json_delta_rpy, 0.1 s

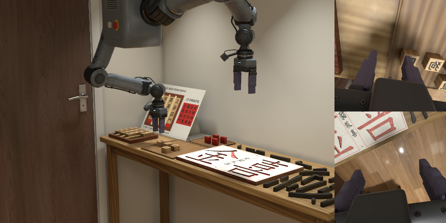R 324 -399 382, 0 0 -100, 0 -100 0, 94. L 238 290 82, 0 0 -100, 24 -97 0, 44. Base. Camera -797 -2146 692, 40 90 -19, 91 -41 -2

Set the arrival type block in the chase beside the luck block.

{"left": {"position": {"x": 3.1, "y": -23.9, "z": -0.1}}}
